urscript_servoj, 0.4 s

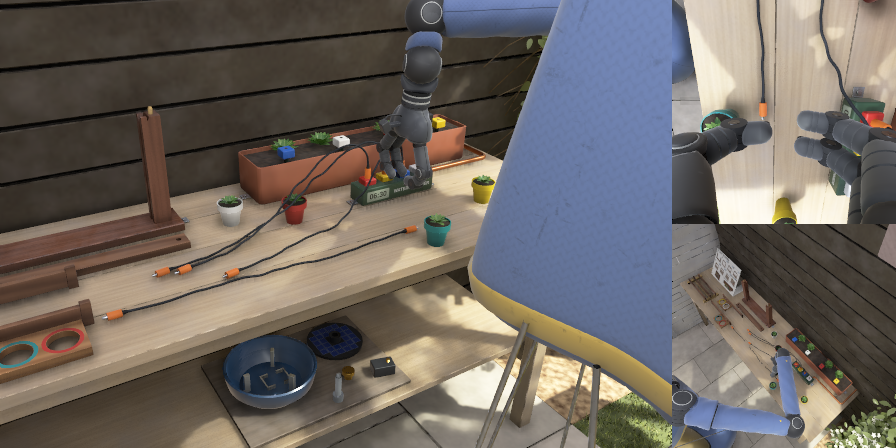R joints 55 63 -67 111 -83 -21 151, 655 -422 123, 10 0 -99, 94 -31 10, 23, tips 0 -24 158, 15 22 160, -15 22 160. Torso joints 813. Base. Camera -83 630 687, 59 -66 -47, -74 -67 2
servoj([0.9664, 1.0972, -1.1670, 1.9368, -1.4486, -0.3713, 2.6412])
rq_move(216)
set_thumb([0.000, -0.024, 0.158])
set_index([0.015, 0.022, 0.160])
set_middle([-0.015, 0.022, 0.160])
set_torso([0.813])
set_base([0.000, 0.000, 0.0000])

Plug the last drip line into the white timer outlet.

servoj([1.0599, 1.0685, -1.4219, 1.8928, -1.2913, -0.4087, 2.6014])
set_thumb([0.000, -0.024, 0.159])
set_middle([-0.015, 0.023, 0.160])
set_base([0.000, 0.000, 0.0003])
